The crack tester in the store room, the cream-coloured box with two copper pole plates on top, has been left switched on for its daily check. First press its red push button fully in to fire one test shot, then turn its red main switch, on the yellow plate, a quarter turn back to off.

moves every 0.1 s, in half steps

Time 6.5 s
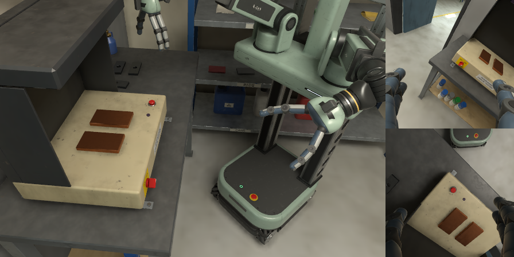C543 R468604471500600500564500424126t500425646i512574647m488574647e488553483 L557618367416552484461463584126t500575645i512426647m488426647e617591400

R500498500t500501500i500499500m500499500 L500498500t500499500i500501500m500501500
R500504500497506498500t500512500i500488500m500488500 L493504502497502500500t500488500i500512500m500512500
R500510500492516497500 L483514502492506501500t500488500i500512500m500512500
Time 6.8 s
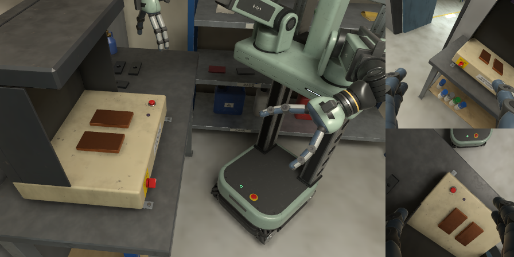C543 R468604471500600500564500423124t500429646i512570647m488570647e488554483 L557618367416552484461464584124t500571646i512430647m488430647e617591400

R501522498486530492500t500510499i500490499m500490499 L465528505485510503500t500490500i500511500m500511500
R501534498480546487500t500507499i500490499m500490499 L449540506476516504500t500493500i500511500m500511500
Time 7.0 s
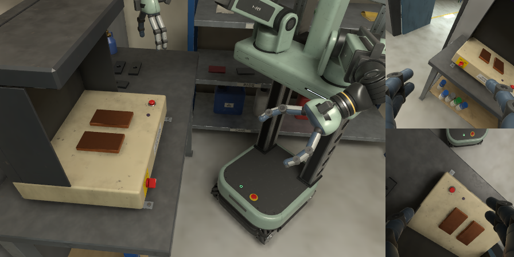C543 R468605471501600497559497419107t500437646i512561647m488561647e488555484 L555620368416551484463466587107t500563646i512439647m488439647e615593400

R504544495474560482500t500506500i500489500m500489500 L434552509471520505500t500494500i500511500m500511500
R504552495469570481500t500506500i500488500m500488500 L423562510465524505500t500494500i500511500m500511500
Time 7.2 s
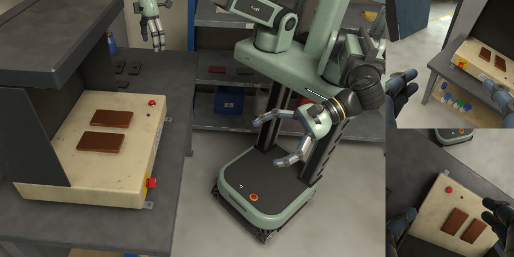C543 R469609471504599490546489412096t500441645i512555646m488555646e486558487 L550624368414549484468472591096t500559646i512446647m488446647e612597400

R504556495466576478500t500506500i500488500m500488500 L414570511462526506500t500494500i500511500m500511500
R504558495466578475500t500507500i500488500m500488500 L412572512461526507500t500493500i500511500m500511500
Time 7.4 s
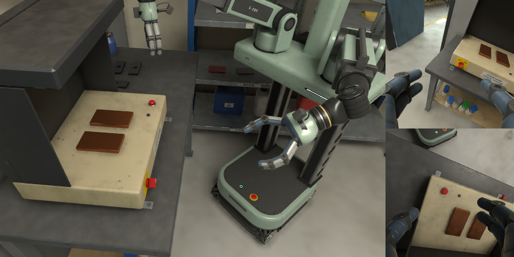C543 R469613470507598480526479406085t500445646i512547647m488547647e486563492 L543629369412546486475481595086t500555646i512452647m488452647e608603400

R504558495466578473500t500508500i500488500m500488500 L412572512460526509500t500492500i500511500m500511500
R502560494467578471500t500509500i500495500m500495500 L413572513460526509500t500491500i500511500m500511500
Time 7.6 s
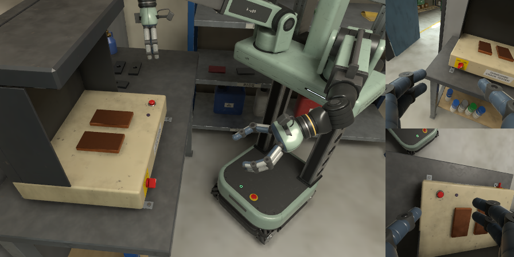C543 R470618469508595469504469405074t500449646i512540647m488540647e486569497 L536635370410542488482491598075t500551646i512459647m488459647e603609399

R501560493465578470500t500509500i500495500m500495500 L413572513458526508500t500491500i500505500m500505500
R501560493466578468500t500509500i500496500m500496500 L412572512458526508500t500491500i500504500m500504500
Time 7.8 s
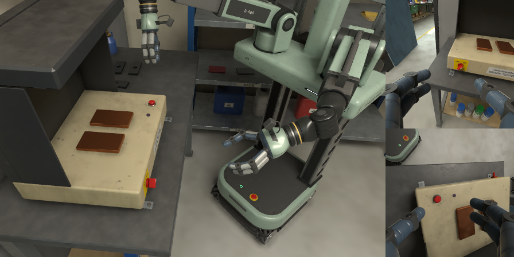C543 R470623468508591459481461410066t500455646i512538647m488538647e487575502 L529641371408539490490502599064t500545646i512464647m488464647e598615399

R501562493468578467500t500509500 L412572512458524508500t500491500
R499562492466578465500t500504500i500496500m500496500 L412572512460524509500t500498499i500504499m500504499
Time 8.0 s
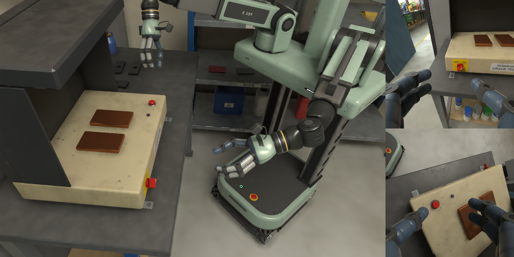C543 R470628467506586449458456421058t500461646i512535647m488535647e489582506 L522646372407536492497514599057t500540646i512465647m488465647e592621398

R498562493467576464500t500513498i500488498m500488498 L413572513460524509500t500489498i500511498m500511498
R498562493466576463500t500505499i500496499m500496499 L412572512460524509500t500495499i500503499m500503499
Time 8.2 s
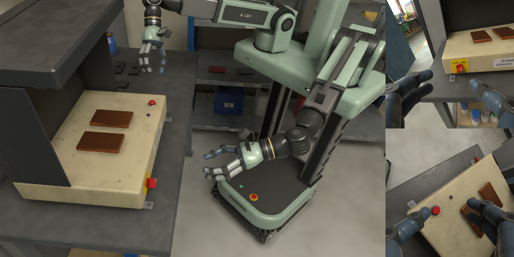C543 R469633466502580440438454436049t500465645i512531646m488531646e491589510 L515652373406533494503525597051t500537645i512469646m488469646e587628396

R498562493466576463500t500501500i500503500m500503500 L412572512460524509500t500487498i500507499m500507499
R499562492467576464500i500506501m500506501 L412572512458524510500t500502501i500495501m500495501
